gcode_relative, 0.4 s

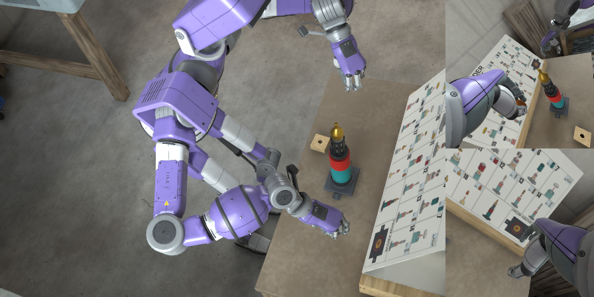R 472 -292 185, 0 0 -100, 100 0 0, 43, tips 15 7 124, 15 86 125, 7 44 75, -10 40 66. L 437 66 336, 2 -3 -100, -70 72 -4, 8, tips 16 -33 124, 24 -55 125, 6 -57 125, -10 -42 56. Base. Camera 709 -817 1527, -38 42 -82, 91 35 -23

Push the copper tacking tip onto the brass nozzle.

T1 G91 G1 X0.0 Y0.0 Z0.0 A0.0 B0.0 C0.0 S43.3
T2 G91 G1 X-3.8 Y-88.6 Z13.8 A0.0 B-0.6 C-3.1 S0.0
